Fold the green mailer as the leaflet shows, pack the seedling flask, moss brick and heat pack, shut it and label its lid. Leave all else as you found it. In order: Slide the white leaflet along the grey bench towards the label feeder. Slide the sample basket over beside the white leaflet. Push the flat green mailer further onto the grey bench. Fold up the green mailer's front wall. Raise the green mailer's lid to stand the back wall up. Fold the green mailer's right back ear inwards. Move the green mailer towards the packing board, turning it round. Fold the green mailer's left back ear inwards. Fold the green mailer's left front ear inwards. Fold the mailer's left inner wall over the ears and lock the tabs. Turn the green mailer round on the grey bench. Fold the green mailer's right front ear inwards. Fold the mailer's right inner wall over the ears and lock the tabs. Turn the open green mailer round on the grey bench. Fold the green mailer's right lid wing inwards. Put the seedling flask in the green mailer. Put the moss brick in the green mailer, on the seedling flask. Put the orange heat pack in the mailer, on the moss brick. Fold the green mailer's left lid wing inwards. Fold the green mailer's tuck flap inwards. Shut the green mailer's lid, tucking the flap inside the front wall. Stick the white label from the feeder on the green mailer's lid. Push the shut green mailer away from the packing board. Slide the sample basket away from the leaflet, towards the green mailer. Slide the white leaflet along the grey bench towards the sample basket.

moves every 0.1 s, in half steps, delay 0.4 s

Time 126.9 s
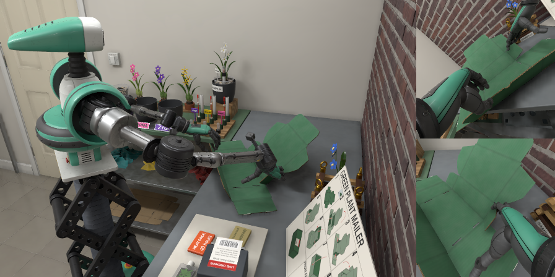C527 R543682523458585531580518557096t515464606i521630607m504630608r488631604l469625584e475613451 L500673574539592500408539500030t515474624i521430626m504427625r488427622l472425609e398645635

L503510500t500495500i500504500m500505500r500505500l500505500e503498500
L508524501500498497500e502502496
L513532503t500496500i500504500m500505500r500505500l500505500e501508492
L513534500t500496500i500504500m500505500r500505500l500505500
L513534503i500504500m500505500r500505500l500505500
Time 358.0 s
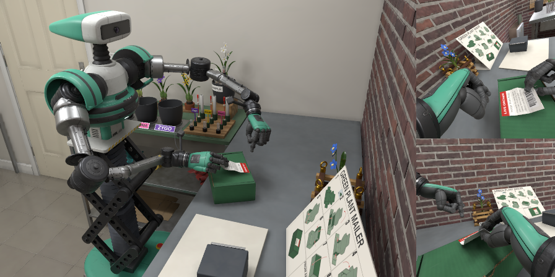C527 R512669532585548524549448430000t515541623i523551625m506551625r490543556l478542550e405641476 L541657541481593469457521588000t521456580i518452625m506457574r490459566l478461560e490606643

hold
hold
R500498500
hold
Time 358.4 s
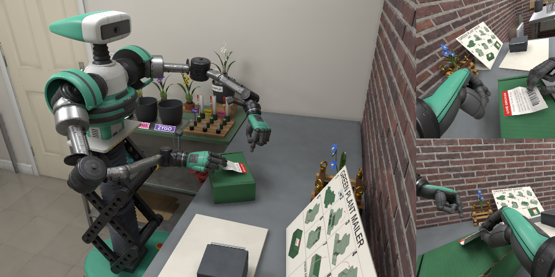C527 R510668532585548524549448430000t515541623i523551625m506551625r490543556l478542550e404641475 L541657541481593469457521588000t521456580i518452625m506457574r490459566l478461560e490607643

hold
R500500500 L472528497
R502502499 L447556495
R503502500 L437570495e495516519
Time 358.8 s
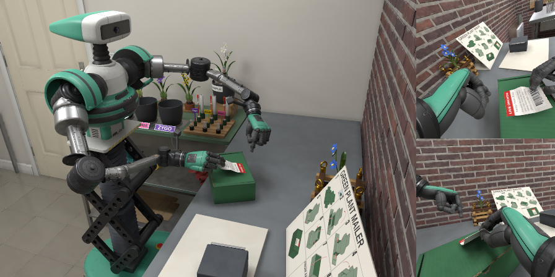C527 R509668532585548524549448430000t515541623i523551625m506551625r490543556l478542550e403641475 L541657541481593469457521588000t521456580i518452625m506457574r490459566l478461560e490607643

L448558496e496512514
R501500502 L466546497e497510505
L483532498e497512500
L494526499e497514497
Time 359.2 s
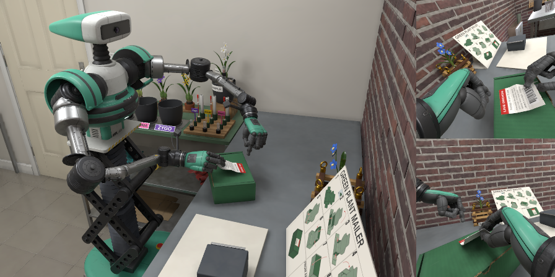C527 R509668532585548524549448430000t515541623i523551625m506551625r490543556l478542550e403641475 L536663541481593469457520588000t521456580i518452625m506457574r490459566l478461560e490608645

Rt502507498i498493498 L497522500e497514497
R500500500 L497514500e500508497
L498510501500502500500i499499500e498502501
Rt503508497i499494497m500497499 L498510501e498504501
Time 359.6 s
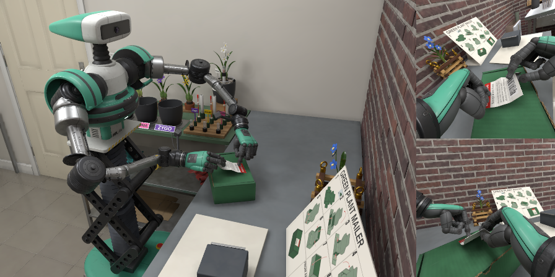C527 R510668532585548524549448430000t515541623i523551625m506551625r490543556l478542550e403641475 L528673540481593469457521588000t521456580i518452625m506457574r490459566l478461560e489610647

hold
Rt503510497 Li499498501
Rt502508497 L500508503
Rt502509497 L500506503i499497501
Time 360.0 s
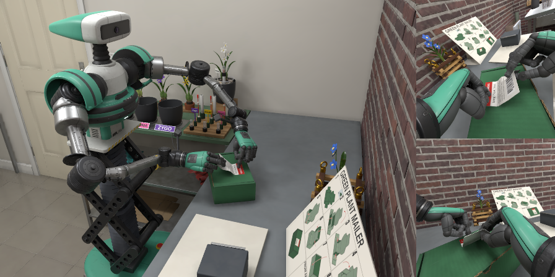C527 R509668532585548524549448430000t514540624i523550625m506551624r490543556l478542550e403641475 L528675540481593468457521588000t521456580i518453624m506457574r490459566l478461560e489612647

Rt503511496i498493497m500496498 L500506503i499497501
Rt503512495i498492496m499495497
Rt503508497i498494497m499497498
Rt503509497
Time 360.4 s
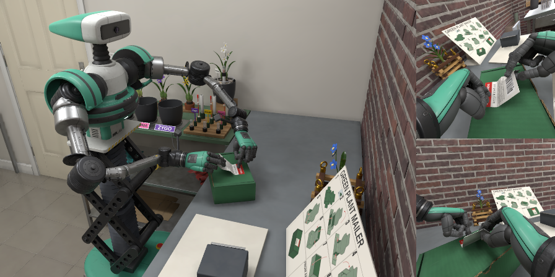C527 R510668532585548524549448430000t515540623i523550625m506551625r490543556l478542550e403641475 L528675540481593468458522588000t521456580i517454624m506457574r490459566l478461560e489612647

Rt503511496i498493497m500496498 Li499497501
Rt502509498i499494498m500497499
Rt501503499i500498499m500499499
Rt500499500i500501500m500501500
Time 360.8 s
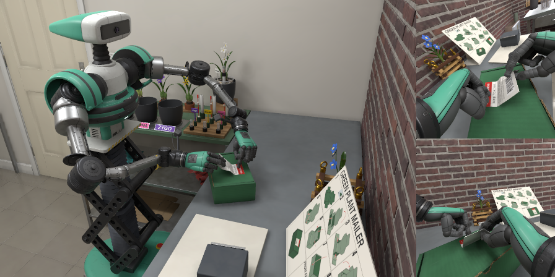C527 R510668532585548524549448430000t515541623i523550624m506551624r490543556l478542550e403641475 L528675540481593468458521588000t521456580i517453624m506457574r490459566l478461560e489612647

Rt500498500
Rt500498500i500502500m500502500
Rt500497500i500503500m500503500
Rt500494500i500508500m500508500r500499501l500499501
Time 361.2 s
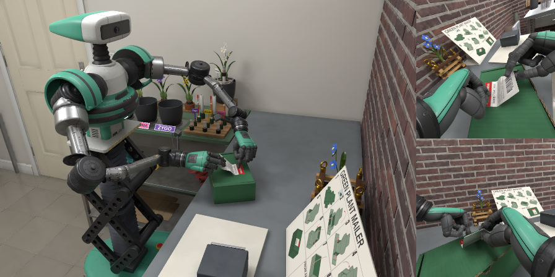C527 R510668532585548524549448430000t515541624i524551625m506551625r490543556l478542550e403641475 L528675540481593468458521588000t521456580i517452624m506457574r490459566l478461560e489612647

Rt501491500i500508500m500508500r500500503l501497503
Rt501491501m500506501r500499505l500499504 Li499497501
Rt501492501i500503501m500503501r500497505l500499503
Ri500502501r500498505l500499505
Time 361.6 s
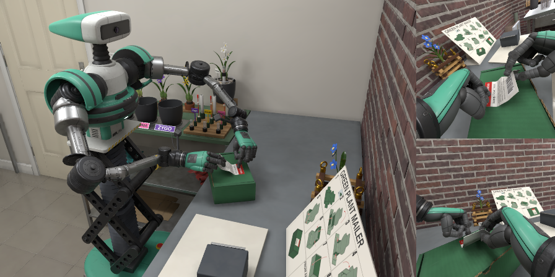C527 R510668532585548524549448430000t514538624i524553625m506553625r490543556l478542550e403641475 L528675540481593468458521588000t521456580i517452624m506457574r490459566l478461560e489612647

Rr500499504
Rr500501503l501500504
Rt501500500r500500502l501500502
Rt500501500
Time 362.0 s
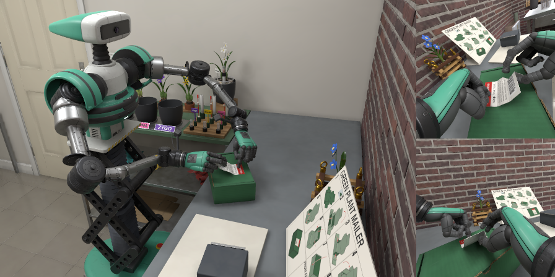C527 R509668532585548524549448430018t515528624i524561625m506561625r490541561l478540554e403641475 L528675540481593468458521588000t521456580i517452624m506457574r490459566l478461560e489612647

Rt500502500r500499501
Rt500502500
Rt500502500
Rt500502500
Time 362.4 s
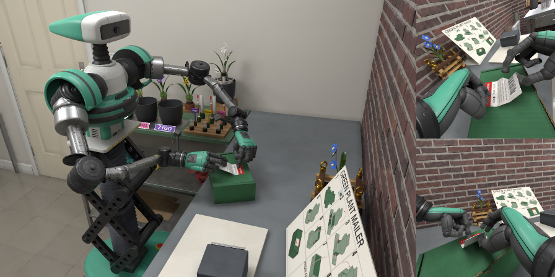C527 R509668532585548524549448430021t515526624i524562626m506561625r490541565l479539559e403641475 L528675540481593468458521588000t521456580i517452625m506457574r490459566l478461560e489612647

R503502500 Li499496501
Rt499502500
hold
hold
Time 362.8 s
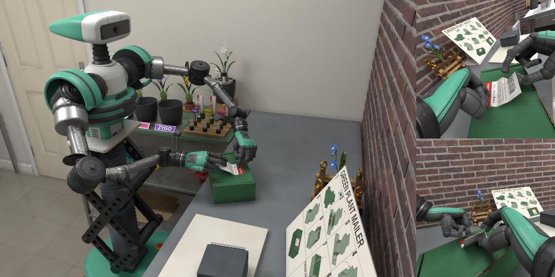C527 R509668532585548524549448430019t516528624i524562626m506561625r490540566l479539559e403641475 L528675540481593468458521588000t521456580i517452625m506457574r490459566l478461560e489612647

R499500498t500499500i500501500m500501500
R492498499t500493500i500506500m500507500
R485496497t500486500i500512500m500512500
R479496496t500480499i500516500m500516500e488490489 Li499495502
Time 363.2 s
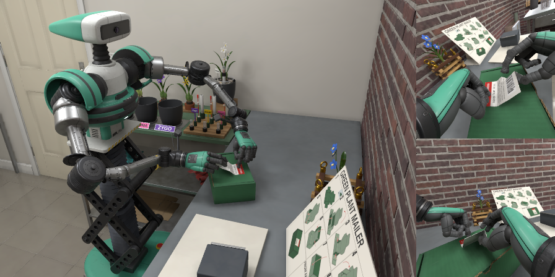C527 R510668532585548524549448430017t515530624i524562626m506561625r490540566l479539559e403641475 L528675540481593468458521588000t521456580i517453624m506457574r490459566l478461560e489612647

R475496495t500482500i500517500m500517500
R467490494t500487500i500515500m500515500
R457484486500500503500t500494500
R460476458492498512500 Li499495502
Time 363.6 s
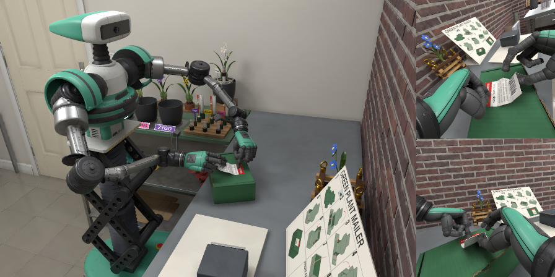C527 R509668532585548524549448430024t515527625i524565626m506566625r490540566l479539559e402641475 L528675540481593468458521588000t521456580i517453624m506457574r490459566l478461560e489612647

R472472425484496521500
R484468402479494525500e444414445 Li499496501
R489468395477494526500e444410453 Li499497501
R491470394477494529500 Li499497501
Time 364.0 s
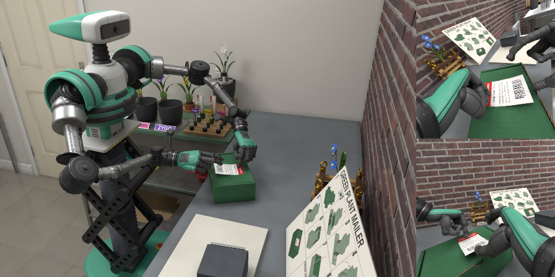C527 R501666530584548524549448430066t515506624i524587626m506587625r490540566l479539559e398638471 L528675540481593468458521588000t521456580i517452625m506457574r490459566l478461560e489612647

R492470395477494529500
R492472395477494529500
R492470395477494529500
R494470394477494529500
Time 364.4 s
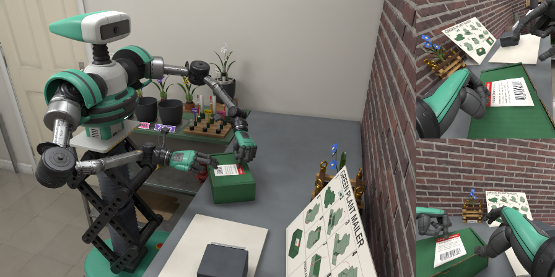C527 R496661513575564519560448439068t515505624i524588626m506588625r490540566l479539559e387623461 L528675540481593468458521588000t521456580i517452625m506457574r490459566l478461560e489612647

R495472396477494529500
R493472397474496529500 Li499498501
R493474397474496529500
R493474397476494530500
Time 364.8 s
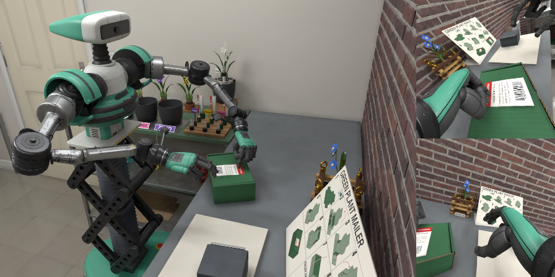C527 R494655491559580510573453450068t515505624i524588626m506588625r490540566l479539559e375610458 L528675540481593468458521588000t521456580i517451625m506457574r490459566l478461560e489612647

R493476403479494528500 Li500499500
R496484439485496517500
R498496476494498508500
hold
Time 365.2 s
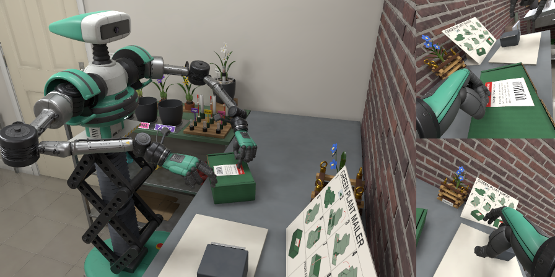C527 R492650470542591498583461460068t515505624i524588626m506588625r490540566l479539559e370603457 L528675540481593468458522588000t521456580i517451625m506457574r490459566l478461560e489612647

hold
hold
hold
L473506496i499500500
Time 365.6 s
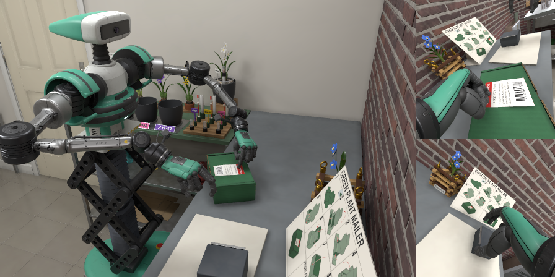C527 R490647456530595490589468467068t515505624i524588626m506588625r490540566l479539559e370602457 L528675540481593468458522588000t521456580i517451624m506457574r490459566l478461560e489612647

L448506493
L430506490i500501500
L430506490
L429506489i500503499e506452492
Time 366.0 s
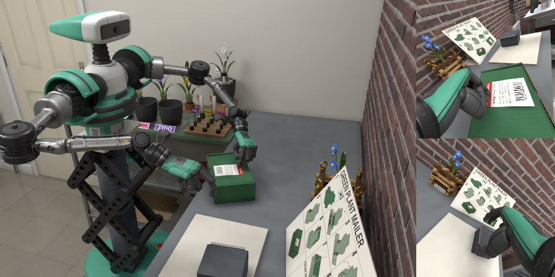C527 R490647456530595489589469467068t515505624i524588626m506588625r490540566l479539559e370602457 L528675540481593468458522588000t521456580i517451624m506457574r490459566l478461560e489612647

L432508493i500502499e507444484
L445504512i500502499e501456502
L462504529501502502500i500502499
L498504533i500503499
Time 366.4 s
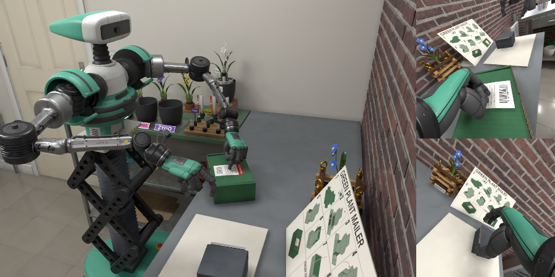C527 R490647456530595489589469467068t515505624i524588626m506588625r490540566l479539559e370602457 L517675538482593468457522588000t521456580i517450625m506457574r490459566l478461560e489607649

L534502526i500503499
L558502517
L567504510i501504499
L570504507
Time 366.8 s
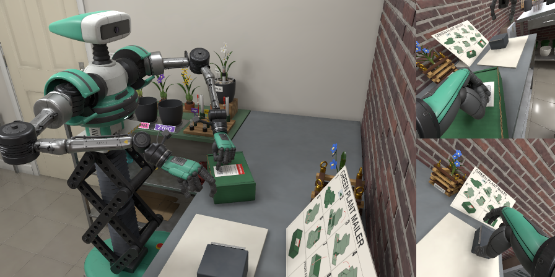C527 R490647456530595490589469467068t515505624i524588626m506588625r490540566l479539559e370601457 L506675539481593469458521588000t521456580i517453624m506457574r490459566l478461560e490598649

L569504506i500501499
L564504497e503522475
L556504483i499497501
L538504461i498493503
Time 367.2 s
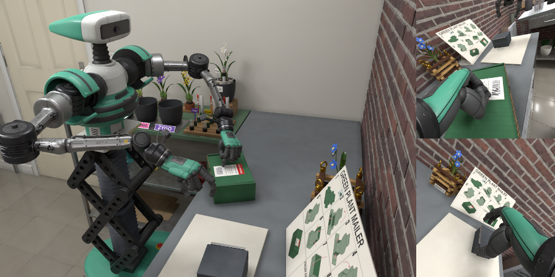C527 R490647456530595489589469467068t515505624i524588626m506588625r490540566l479539559e370602457 L515675543481593469458521588000t521456580i518458622m506457574r490459566l478461560e488607653

L515504446
L490504446i498492503
L469504456i498492503
L450504474
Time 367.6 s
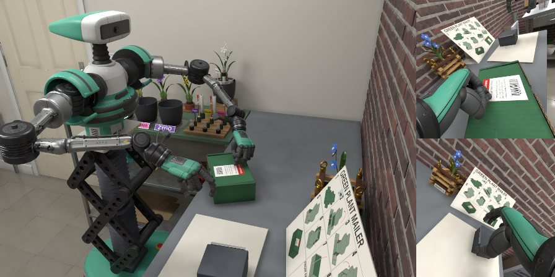C527 R490647456530595489589469467068t515505624i524588626m506588625r490540566l479539559e370602457 L527675542480593469458521588000t521456580i519462620m506457574r490459566l478461560e489612648

L436504485
L431504494i499495502e505454509
L429504496i499496502
L431504494i500503499
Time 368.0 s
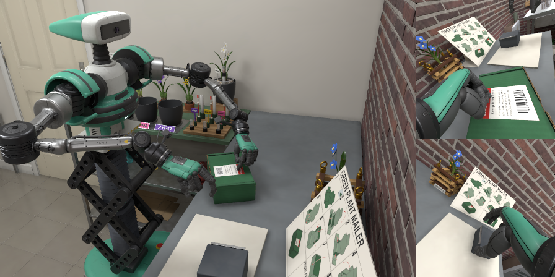C527 R490647456530595489589469467068t515505624i524588626m506588625r490540566l479539559e370602457 L528675534480593469458521588000t521456580i519460621m506457574r490459566l478461560e490612640

L434504495i500501500
L456504497i501506498
L480502501i500503499
Li501505498
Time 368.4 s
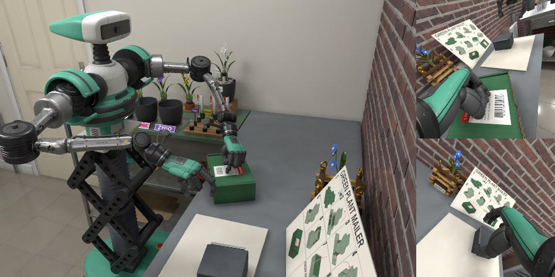C527 R490647456530595489589469467068t515505624i524588626m506588625r490540566l479539559e370602457 L515675531481593469458521588000t521456580i517453624m506457574r490459566l478461560e491604641

Li501505498
hold
L500502500
L500506500
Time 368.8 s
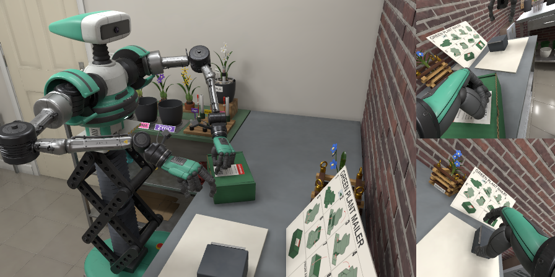C527 R490648456530595489589469467068t515505624i524588626m506588625r490540566l479539559e370602457 L506676530481593469458521588000t521456580i518457623m506457574r490459566l478461560e491593637

L500508500
hold
Li500499500
hold
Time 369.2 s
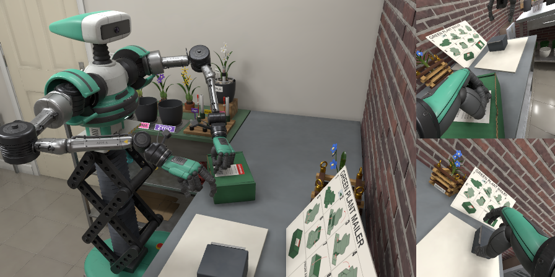C527 R490647456529595489589469467068t515505624i524588626m506588625r490540566l479539559e370602457 L506676530481593469458521588000t521456580i519461621m506457574r490459566l478461560e491593636

Li499498501
L498508504i499497501
L496508524
L497508547i499497501
L498508561
L500508560i499500500
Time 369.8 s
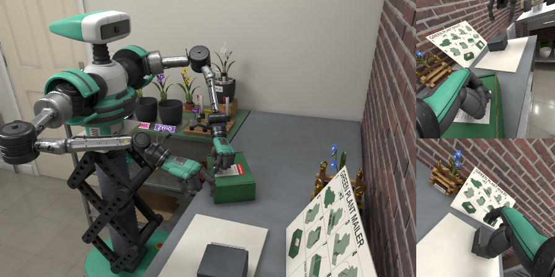C527 R490647456530595489589469467068t515505624i524588626m506588625r490540566l479539559e370602457 L506676530481593469458521588000t521456580i519461620m506457574r490459566l478461560e491593636

L517508546i500501500
L538508531i500502499
L554506518i500503499
L558506507i500504498
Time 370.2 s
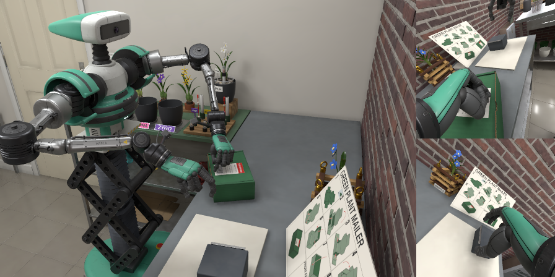C527 R490648456530595490589469467068t515505624i524588626m506588625r490540566l479539559e370602457 L505676536481593468458522588000t521456580i518456623m506457574r490459566l478461560e491592643

L545504486i500503499
L531504465
L515502449
L506502444i499498501
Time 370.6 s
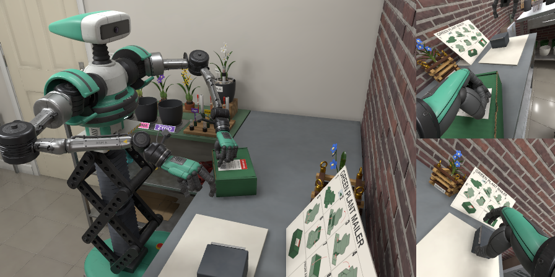C527 R490647456530595489589469467068t515505624i524588626m506588625r490540566l479539559e370602457 L511676543481593469458521588000t521456580i518458622m506457574r490459566l478461560e489603653

L486502452
L471504467e506474472
L463504496i499496502e505466491
L468504524i499496502
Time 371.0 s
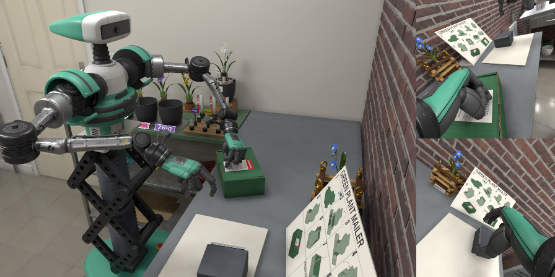C527 R490647457530595489589469467068t515505624i524588626m506588625r490540566l479539559e370602457 L517676539480593469458521588000t521456580i519464619m506457574r490459566l478461560e489608647

L477504545i499496502
L486506553i499499500
L495506538
L500508518
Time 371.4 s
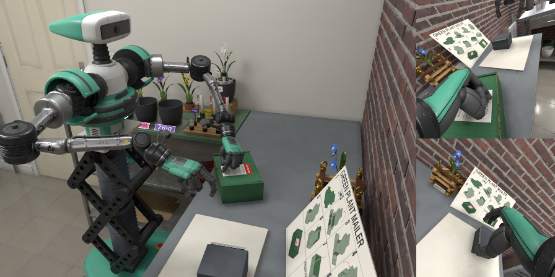C527 R490647456530595489589469467068t515505624i524588626m506588625r490540566l479539559e370602457 L513676531481593469458521588000t521456580i519462620m506457574r490459566l478461560e491604641

hold
hold
L500496503
L500486510i500502499
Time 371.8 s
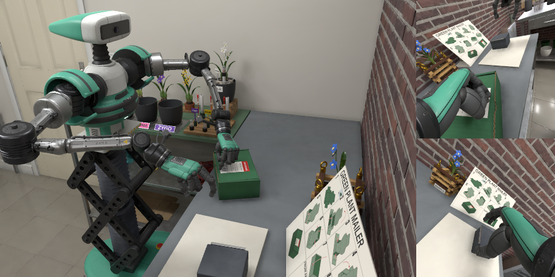C527 R490647456530595489589469467068t515505624i524588626m506588625r490540566l479539559e370602457 L510676539481593468458522588000t521456580i518456622m506457574r490459566l478461560e490601649

L509486539500504500500
L512494565500508500500i499497502
L508512558i499495503
L502520524i499495502
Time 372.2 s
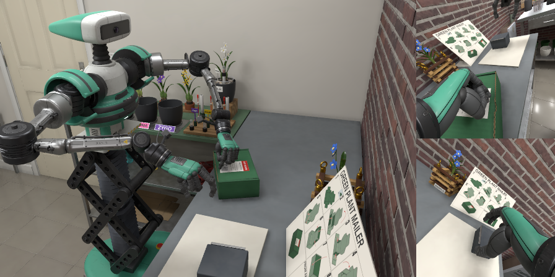C527 R490648456530595489589469467068t515505624i524588626m506588625r490540566l479539559e370602457 L510676539481593469458521588000t521456580i518457622m506457574r490459566l478461560e490601649

L498516501
hold
L500498500i500498501
L506488501
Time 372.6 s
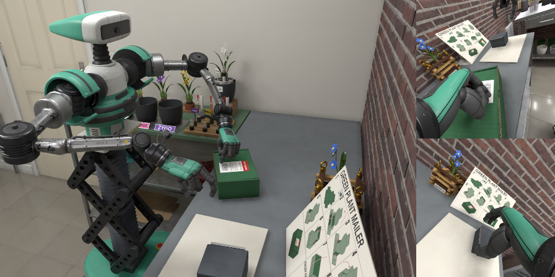C527 R490647457530595489589469467068t515505624i524588626m506588625r490540566l479539559e370602457 L512675549480593470461521590000t521456580i518455624m506457574r490459566l478461560e486606659

L530486496i499497501e504500489
L551492492e505514481
L541508493e503520482
L517520496e501518489
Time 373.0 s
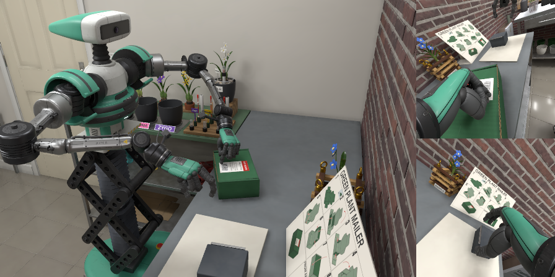C527 R490648456530595489589469467068t515505624i524588626m506588625r490540566l479539559e370602457 L512676549480593470461521590000t521457580i518455623m506457574r490459566l478461560e486607659

L503516500
L500508503
L500500503
L501490494i500497501
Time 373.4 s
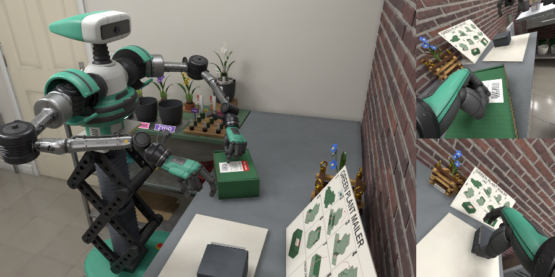C527 R490647456530595489589469467068t515505624i524588626m506588625r490540566l479539559e370602457 L518674548479593470461521590000t521456580i517453624m506457574r490459566l478461560e487609656

L502488462
L503492431i500499500
L500508440
L500520474
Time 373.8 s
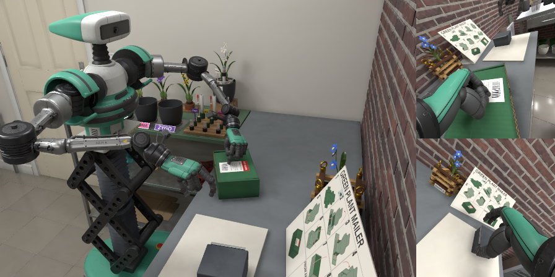C527 R490647456530595489589469467068t515505624i524588626m506588625r490540566l479539559e370602457 L519675548480593470461521590000t521456580i517453624m506457574r490459566l478461560e487609656

Li500498501
Li499496502
L500498503i499498501
L500486500502500499500i499497501e503478500
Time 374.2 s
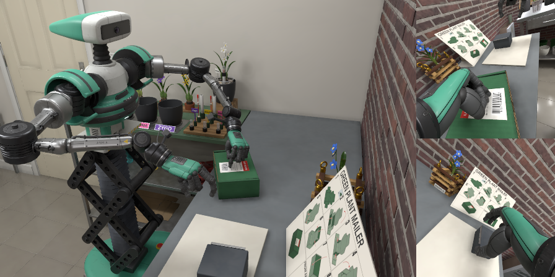C527 R490647456529595489589469467068t515505624i524588626m506588625r490540566l479539559e370602457 L520674538479593470462520590000t521456580i518454624m506457574r490459566l478461560e489609648

L495466491508498494500
L485452481515494487500i500499500
L474462475523492481500i500501500e506386451
L473482473525490477500e500394433
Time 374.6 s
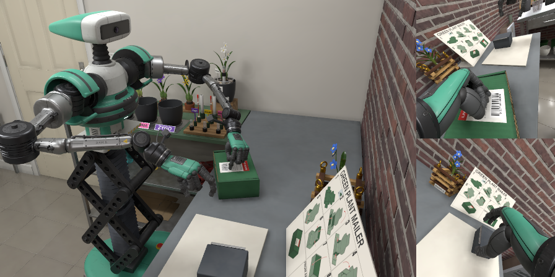C527 R490647457530595489589469467068t515505624i524588626m506588625r490540566l479539559e370602457 L520675538480593470461521590000t521456580i517453624m506457574r490459566l478461560e489610647

L472496472527490476500e496426431
L476500471529488476500e495462437
L478496469528486474500e494480435
L476496468528486474500
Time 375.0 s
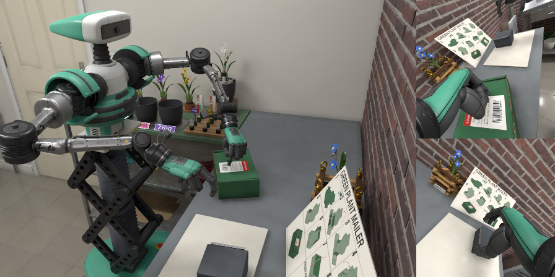C527 R490647456529595489589469467068t515505624i524588626m506588625r490540566l479539559e370602457 L518668535488597478460516590000t521456580i517452625m506457574r490459566l478461560e491594642

L473498467528488474500
L475498466528488474500e485498425
L475500466527488473500e483510426
L475500469525490477500e483516431
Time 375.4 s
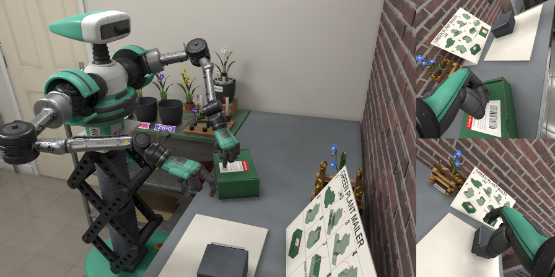C527 R490648456529595489589469467068t515505624i524588626m506588625r490540566l479539559e370602457 L513668530506600497454505589000t521456580i517452625m506457574r490459566l478461560e490584629

L484500480516494485500e486512452
hold
hold
hold
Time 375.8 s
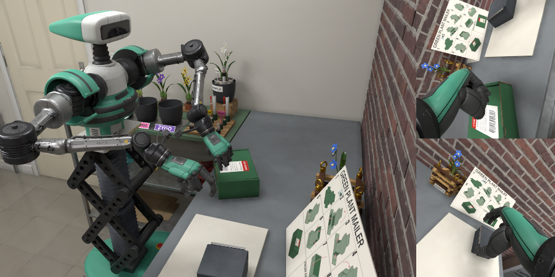C527 R490647456530595489589469467068t515505624i524588626m506588625r490540566l479539559e370602457 L509668525521597515448498585000t521456580i517452625m506457574r490459566l478461560e487583613

hold
Lt500499502i500497501m500500501
Lt499502518i499483504m500499512
Lt497519538i501468504m499491531
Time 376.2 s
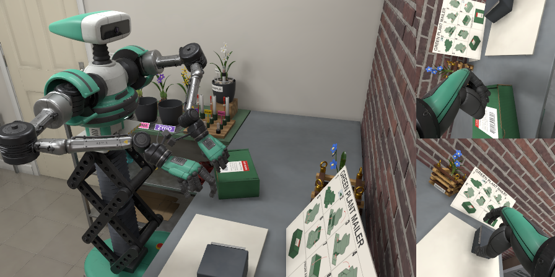C527 R490648456530595490589469467068t515505624i524588626m506588625r490540566l479539559e370602457 L507668522529593525444495583000t521456580i517452625m506457574r490459566l478461560e485584607

Lt495542540i504454500m499462546
Lt495552524i505461497m501441537l501500500
Lt497537506i506472495m501454517
Lt499518498m501472502
